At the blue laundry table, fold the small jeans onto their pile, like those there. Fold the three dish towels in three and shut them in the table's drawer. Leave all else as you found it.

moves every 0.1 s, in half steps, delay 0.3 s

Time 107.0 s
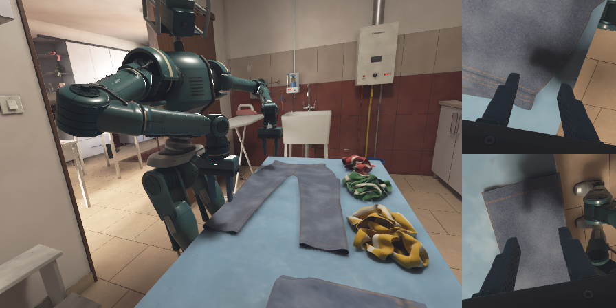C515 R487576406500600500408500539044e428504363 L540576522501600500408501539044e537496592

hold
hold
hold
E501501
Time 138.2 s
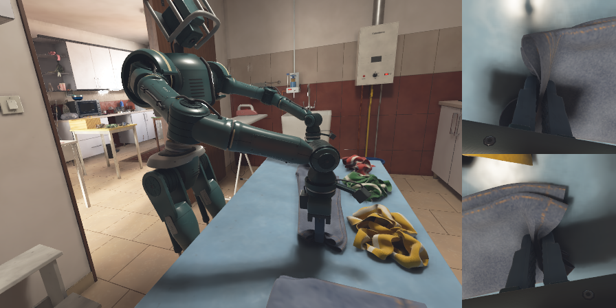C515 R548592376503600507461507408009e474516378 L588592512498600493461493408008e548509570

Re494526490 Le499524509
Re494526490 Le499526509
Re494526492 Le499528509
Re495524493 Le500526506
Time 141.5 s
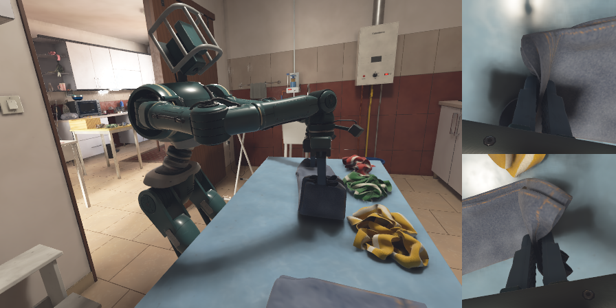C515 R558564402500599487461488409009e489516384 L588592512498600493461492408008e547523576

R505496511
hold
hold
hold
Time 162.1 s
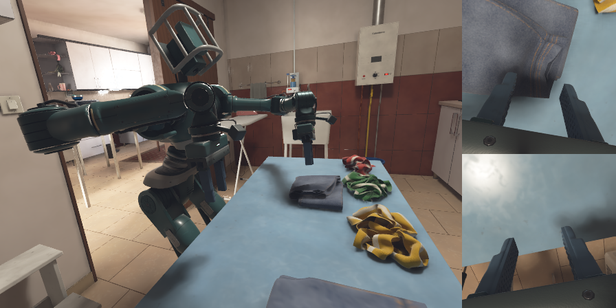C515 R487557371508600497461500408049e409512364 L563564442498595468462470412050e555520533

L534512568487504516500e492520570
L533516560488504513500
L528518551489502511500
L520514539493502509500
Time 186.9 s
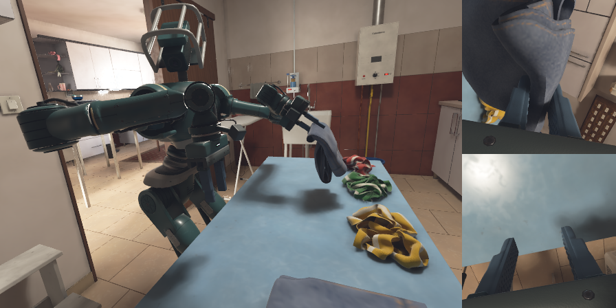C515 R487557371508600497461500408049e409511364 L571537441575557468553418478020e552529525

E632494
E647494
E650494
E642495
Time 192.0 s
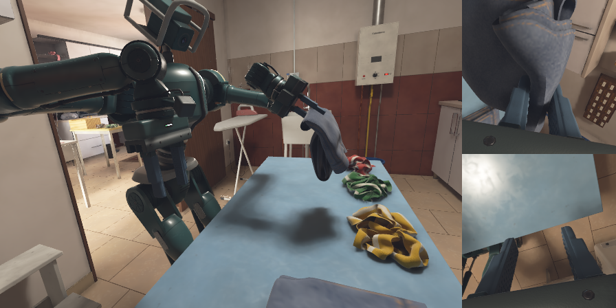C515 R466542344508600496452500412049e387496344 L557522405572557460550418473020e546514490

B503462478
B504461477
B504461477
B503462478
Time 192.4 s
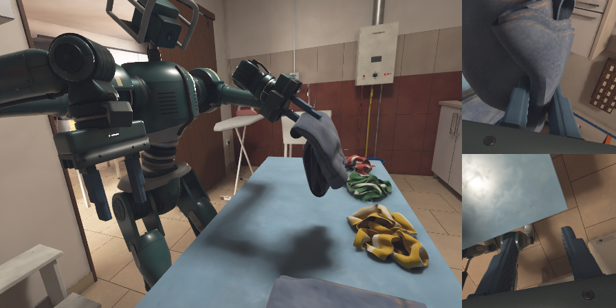C515 R450542328507600495446500416049e372496333 L545522382569557456549418469020e540514468

B503462478
B503463478
B503464478
B503465479
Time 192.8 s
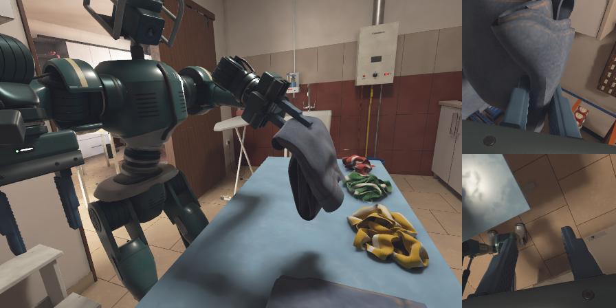C515 R433542311507600495441500420049e355496322 L532522359566557451546418466020e532514445

B503467481
B503469482
L500498500500502497500 B503471483
B503473484
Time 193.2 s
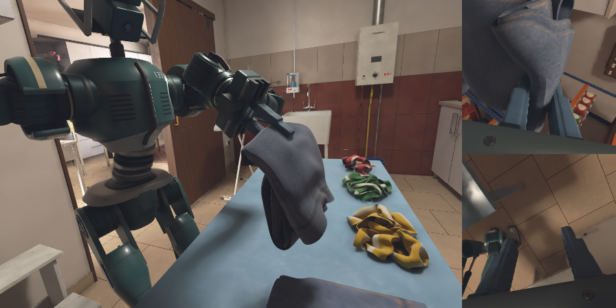C515 R417542298507600494435500424049e340496314 L518522339562557447544418463020e524514425

B502476486
B502479488
L500498503 B502482489
B502486491
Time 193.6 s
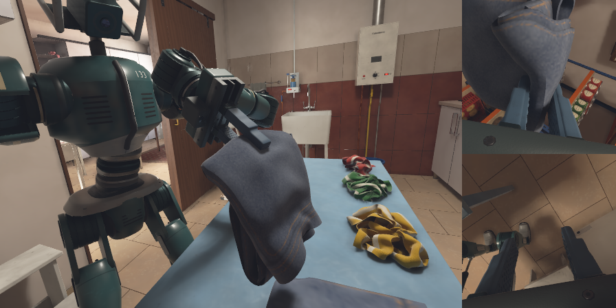C515 R403542288506600494432500427049e327496308 L506522324560557444542418461020e517514410

B501489493
B501492496
hold
B500499499
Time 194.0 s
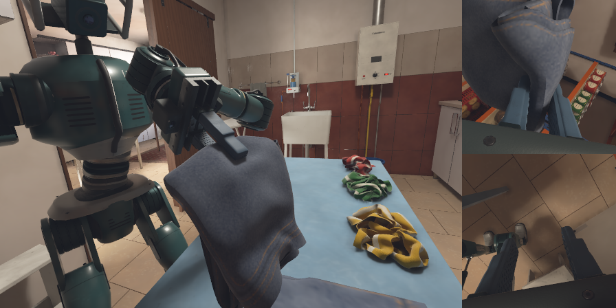C515 R396542283506600494430500429049e320496305 L500522316558557442540418460020e513514402

hold
hold
hold
hold
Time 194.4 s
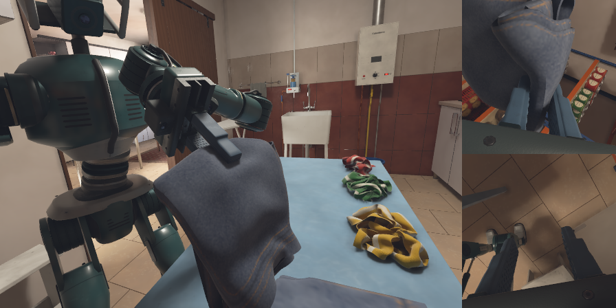C515 R395542282506600494430500429049e319496304 L499522315558557442540418460020e512514401

hold
hold
hold
hold
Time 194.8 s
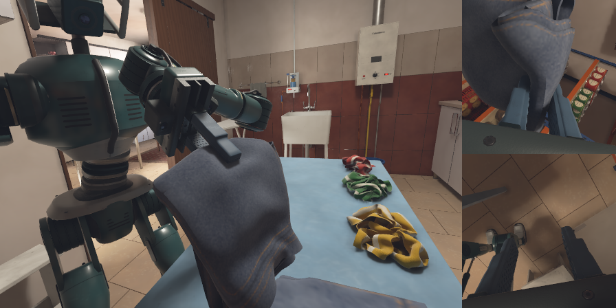C515 R395542282506600494430500429049e319496304 L499522315558557442540418460020e512514401

hold
hold
hold
hold
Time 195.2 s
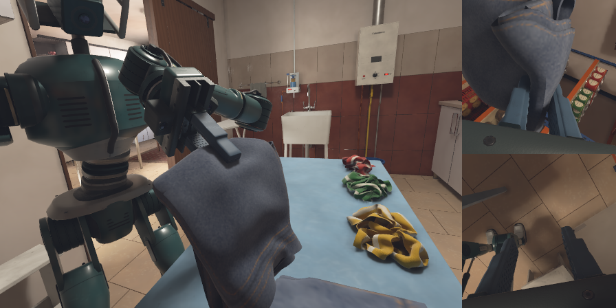C515 R394542282506600494430500429049e319496304 L499522315558557442540418460020e512514401

L508498500499498499500
L518498502499494499500
L533500502500490497500
L542500501500488497500
L551498501497486497500
L557500501497484497500
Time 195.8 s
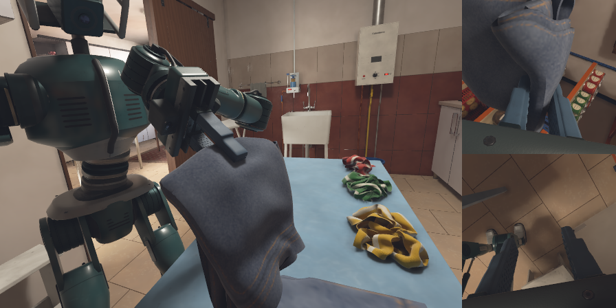C515 R394542282506600494430500429049e319496304 L503522315561557444542418462020e512514401

L555502499499482496500e496516501
L554502498499482496500e493520498
L554502498497482497500e493514496
L555500497496482496500e490516493
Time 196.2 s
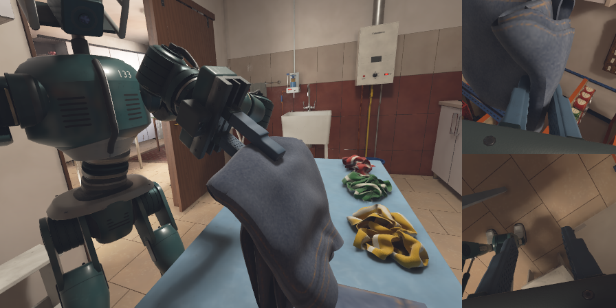C515 R395542282506600494430500429049e319496304 L514522315568555452545417468020e512516402

L554504495497482497500e485522490
L552506494497484497500e485518487
L554504492497486497500e490506490
L554504489499490496500
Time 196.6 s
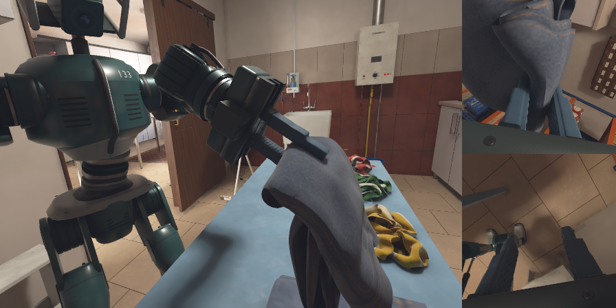C515 R394542282506600494430500429049e319496304 L527524314574554461548416474020e510520400

L558506485497494494500
L562508484
L564510483497500497500
L561512483497500497500
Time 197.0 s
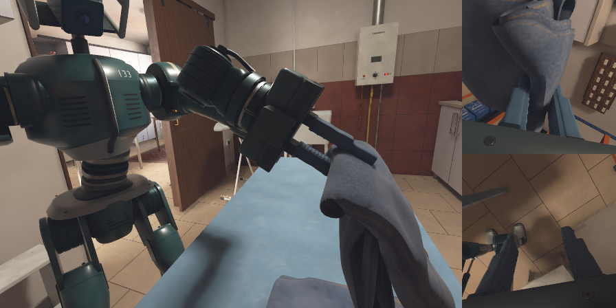C515 R394542282506600494430500429049e319496304 L539525312578552467548415479020e509520399

L550516485497500497500
L538520488497500497500e501494499
L523526492
L509532497497500497500
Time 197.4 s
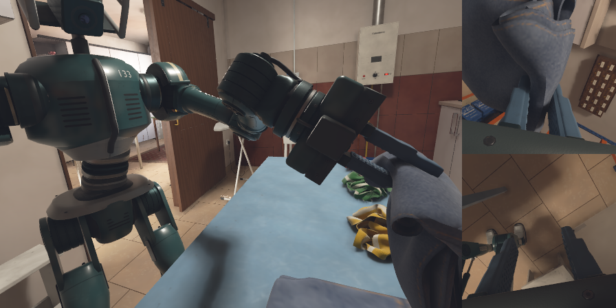C515 R394542282506600494430500429049e319496304 L552529308579551466547414480019e508519398

L496542501
L489548505500500500500
L480544508e486542505
L472538511500498503500e484542507
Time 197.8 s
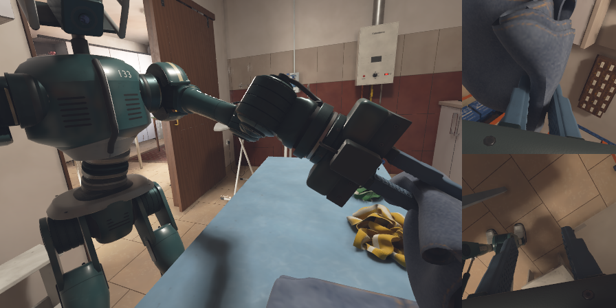C515 R394542282506600494430500429049e319496304 L555536307580550466546413480019e508521399

L460534514500498503500e483544508
L454528516500500503500e483544511
L452522519501500504500e480542511
L454516519e479538510
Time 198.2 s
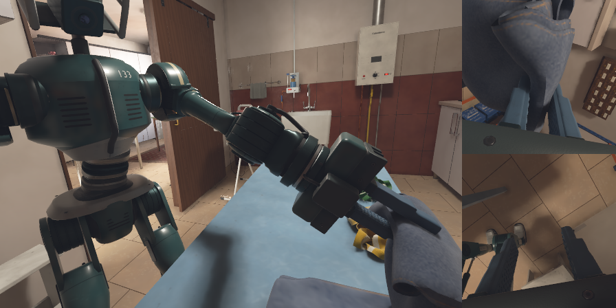C515 R394542282506600494430500429049e319497304 L549545309579552466547414480019e505530401

L463510516e484528507
L474504511
L487502507
L496502501500500503500
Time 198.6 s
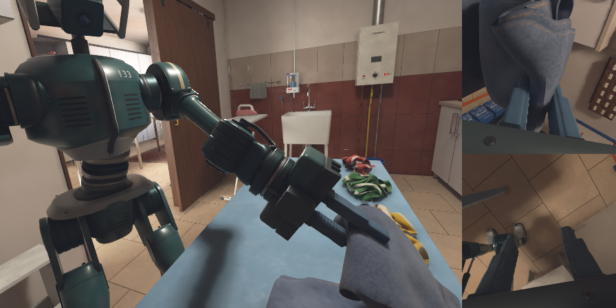C515 R394542282506600494430500429049e319496304 L539549313578554467549416479019e501538403

hold
hold
L500498500
hold
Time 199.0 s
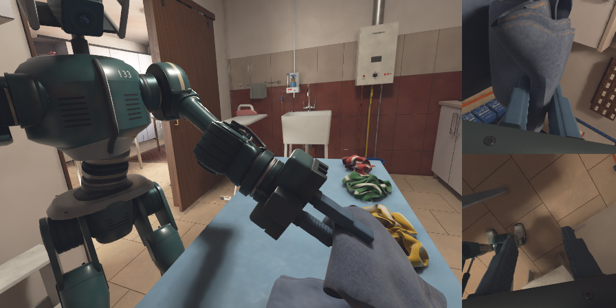C515 R394542282506600494430500429049e319496304 L538550314577555467550416478019e501539403

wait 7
L494502503
L489508505
L482514507501498501500e486518503
L476518510501498504500e476528501
L472522511501500504500e477528505
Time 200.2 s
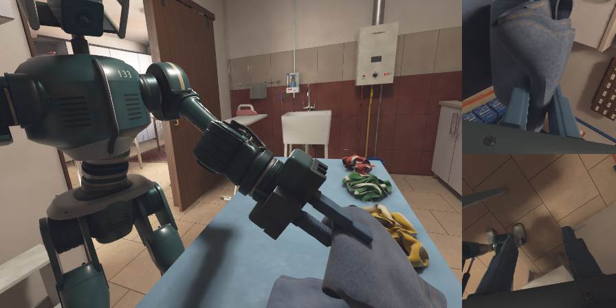C515 R394542282506600494430500429049e319496304 L537550314577555467550416479019e501540404

L470526512501500504500e484522510
L470530512
L472532511501498504500e479526507
L473532509501500504500e472530505
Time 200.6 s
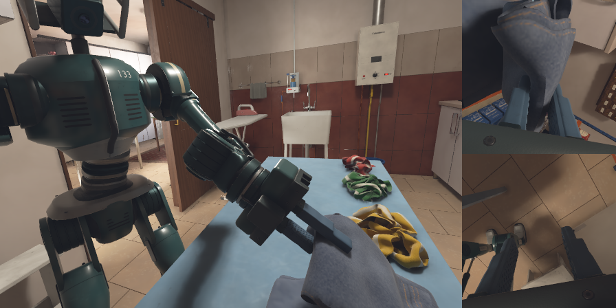C515 R394542282506600494430500429049e319496304 L531555317575558468553418477019e496545405

L473532509501500504500e474526508
L476534510501500504500
L479536510501498504500
L479536510501500504500e477522508
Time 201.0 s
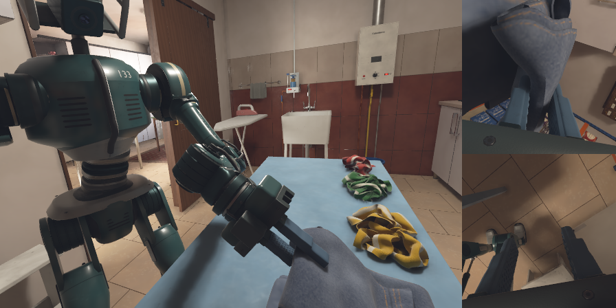C515 R394542282506600494430500429049e319496304 L525563319573560469555420476019e491551407

L479536507501500504500e469526508
L483534505e473522507
L486530505501500501500
L491524506501500501500
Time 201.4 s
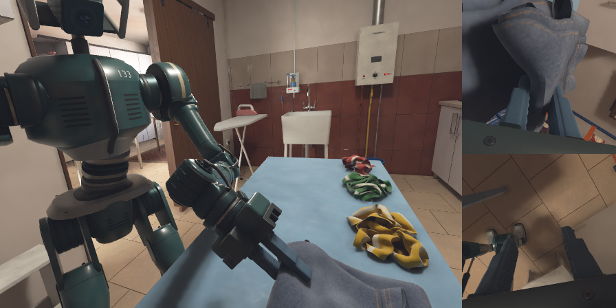C515 R394542282506600494430500429049e319496304 L521571321572563469558422475019e487555409

L494516503500500503500
L496508501
hold
hold
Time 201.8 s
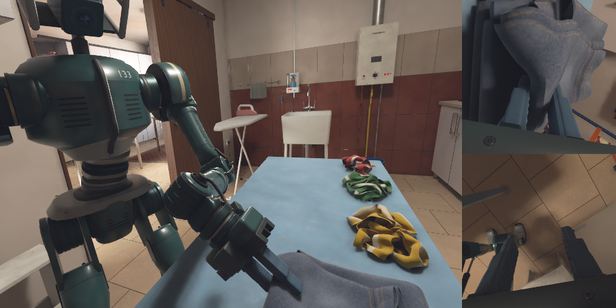C515 R394542282506600494430500429049e319496304 L519576322571564470558423475019e484558410

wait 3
L501496501501500501527
L503492500503498503500
L501492501503498506500
L496494501503500506500
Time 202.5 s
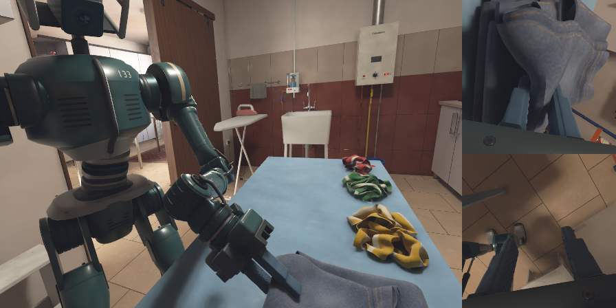C515 R394542282506600494430500429049e319496304 L519576322571564470559423474027e484558411

L487496504503500506500
L480498508503500506500
L473500512501500507500
L470500512501500507500
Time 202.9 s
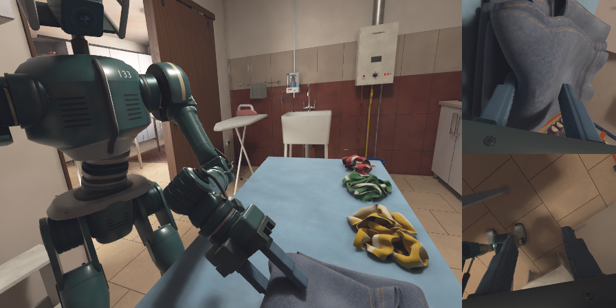C515 R394542282506600494430500429049e319496304 L518575323568567472562426473046e484557409

L472498511
L476498510503500503500
L476496510503500503500e479510498
L477496508501500504500e472512500
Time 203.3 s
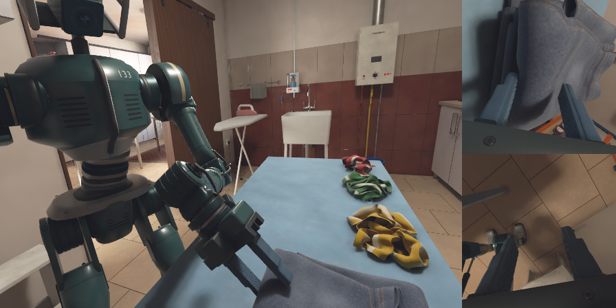C515 R394542282506600494430500429049e319496304 L512574325565571472565429473046e481559410

L476496510501500504500e475510500
L479494510501500504500e477508500
L480494508e476510498
L482494507501500501500e479508498
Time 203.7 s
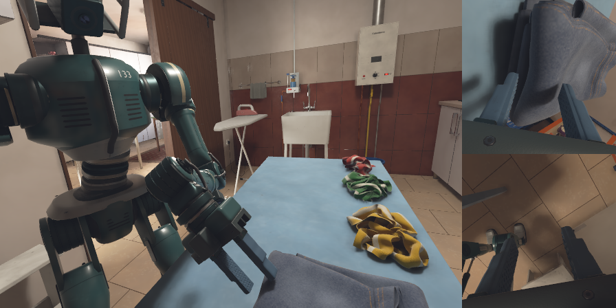C515 R394542282506600494430500429049e319496304 L507573327563573473567432471046e477561410

L486496505e486504500
L491496503501500501500
hold
hold
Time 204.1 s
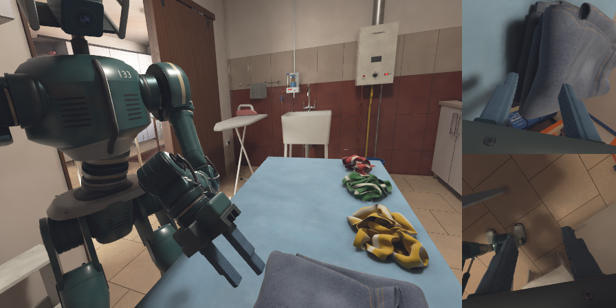C515 R394542282506600494430500429049e319496304 L503572329562574474568433471046e472563410

hold
L498494507500504503500
L496488513501510504500
L493480521503514506500
L490474530504518507500
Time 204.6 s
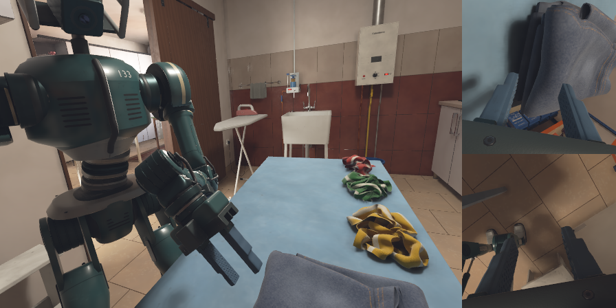C515 R394542282506600494430500429049e319496304 L502572329561575474569434470046e472563410

L490470535506524509500
L491468539507528510500
L494474540508528509500
L497482540511526506500
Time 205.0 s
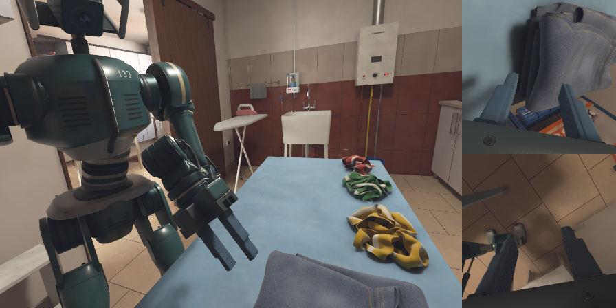C515 R394542282506600494430500429049e319496304 L500567335554578469567438460046e475564415

L501486541514526503500
L504486541516526502500e532494519
L502486537514524500500e535490519
L501486530511524497500e590460532
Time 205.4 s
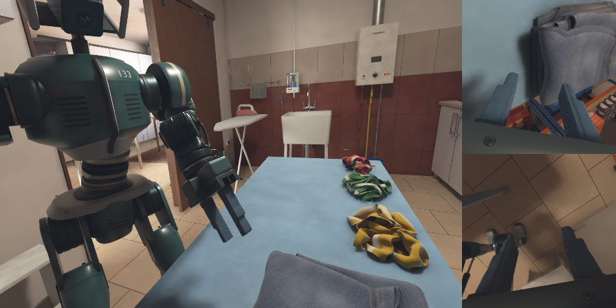C515 R394542282506600494430500429049e319496304 L499562344543583464560445443046e479564420

L504490535513522499500e627432550
L509494547517522500500e600436548
L506492547517524503500e562454541
L502490542516526502500e549460536
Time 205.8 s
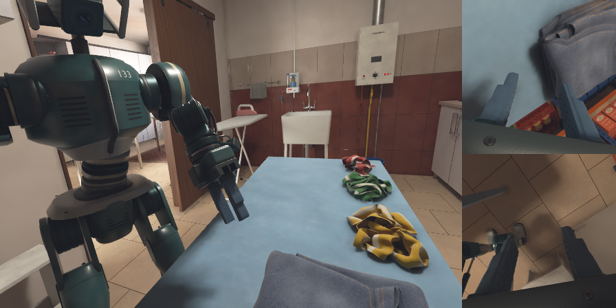C515 R394542282506600494429500429049e319496304 L499558351537586465547450427046e497556427

L505488543516526502500e545458537
L508490543516526502500e540456539
L508490543516526502500e538456539
L506492541514526500500e535454539
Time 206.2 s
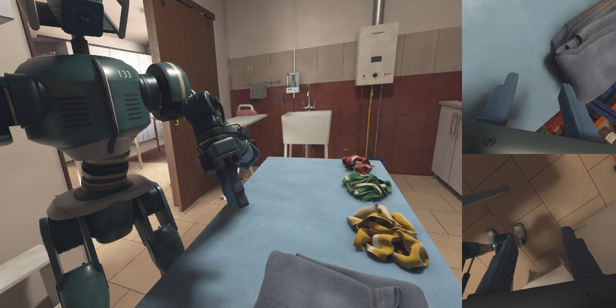C515 R394542282506600494430500429049e319496304 L500556361530590469532460414046e509546435

L508492543516526499500e532452541
L508492543517528500500e529450541
L509494544516526502500e523450544
L511494543514526500500e521450547
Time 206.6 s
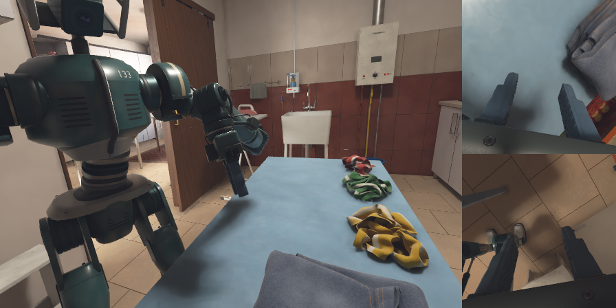C515 R394542282506600494430500429049e319496304 L502554370525593474513470406046e517536444

L511494543514526500500e518450544
L511494543516526502500e514452543
L512496544516526502500e508454543
L514498543514526500500e504460541
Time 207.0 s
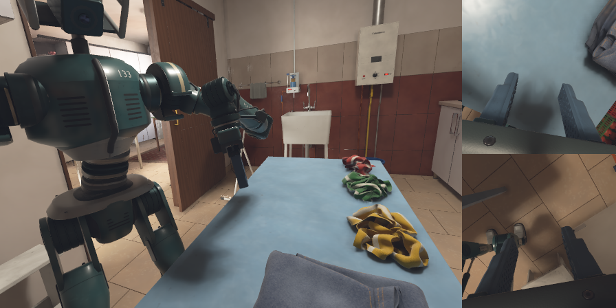C515 R394542282506600494430500429049e319496304 L504553379520596480493481402046e522525454

L514498540514526500500
L512498536513524499500
L509500530511518500500
L508500523508512500500
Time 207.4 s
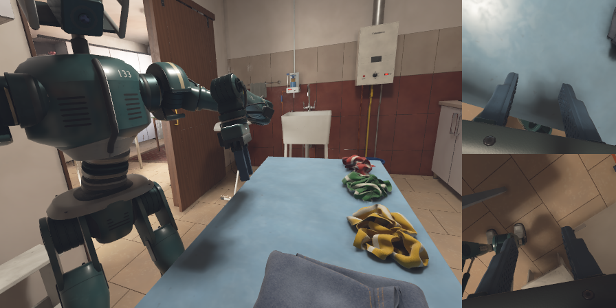C515 R394542282506600494430500429049e319496304 L506552388517598488474492404046e523517463

L507500513504508501500
hold
L500500500500500500500
hold
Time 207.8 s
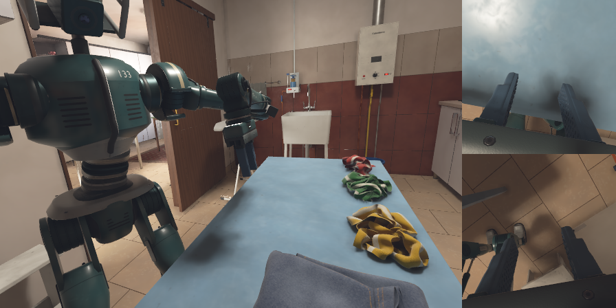C515 R394542282506600494430500429049e319496304 L508552394516598493462500408046e522515467

hold
B500501501
B500503502
B499507504
B499511506
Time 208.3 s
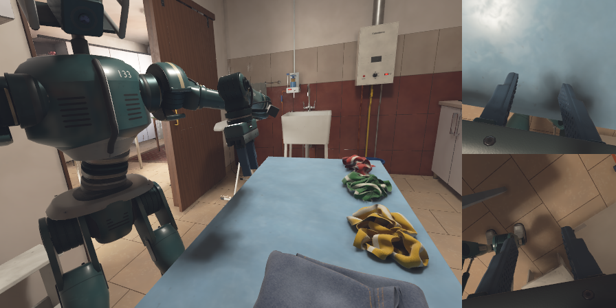C515 R394542282506600494430500429049e319496304 L509552394516599493461500408046e522515467

B499514509
B499518511
B499521512
B498524514
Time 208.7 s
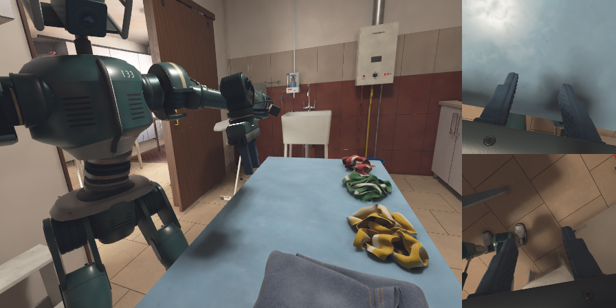C515 R399542285506600494431500428049e324496306 L511551399516599493462500407046e524515473

B498526516
B497529518
B497531519
B497533520
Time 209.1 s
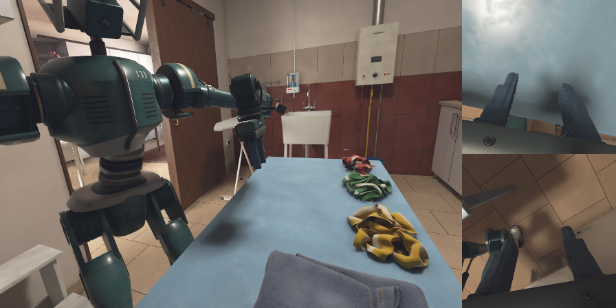C515 R410542292507600494434500425049e335496311 L518552410516599494466500406046e528515486

B497535521
B497537522
B497538523
B497538523
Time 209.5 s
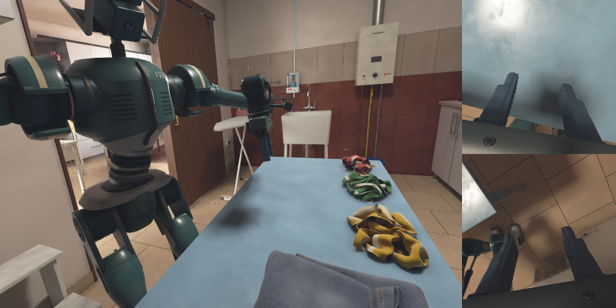C515 R426542304507600495438500421049e351496318 L526552428516599495472500404046e532515504

B497538523
B497538523
B496538524
B496537523
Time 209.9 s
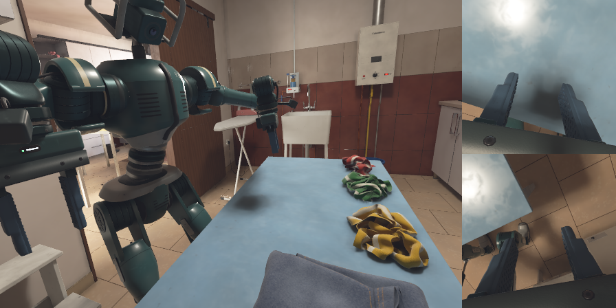C515 R444542318507600495444500417049e368496328 L536552450517599496478499402046e536515526

B497536522
B497535521
B497533520
B498531519
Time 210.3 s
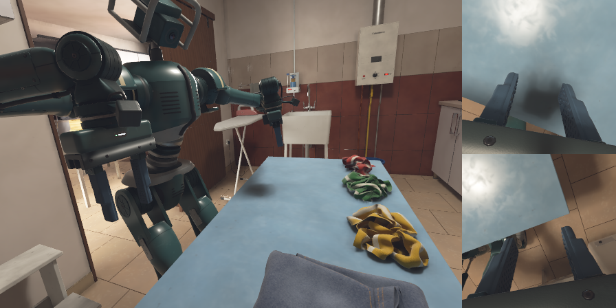C515 R461542335508600496450500414049e384496338 L543552472517599497485499401046e538515548

B498529518
L500500500 B498526516
B498524514
B498521512
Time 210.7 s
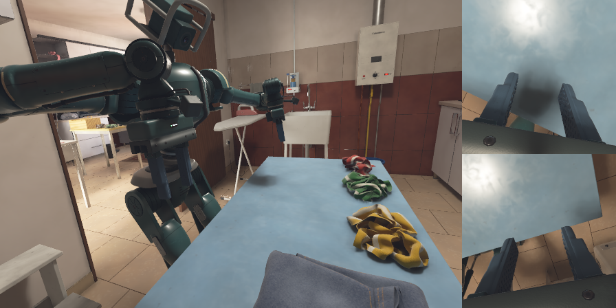C515 R475542350508600496455500411049e398496348 L549552492517599498491499400046e539515567

B499517511
B499514509
B499510506
B499507504
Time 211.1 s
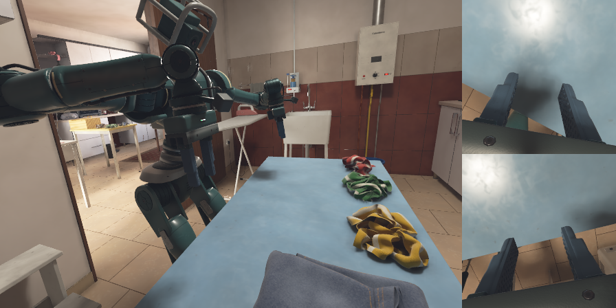C515 R484542361508600496459500409049e406496355 L551552506517599499496499400046e539515580

hold
hold
hold
hold
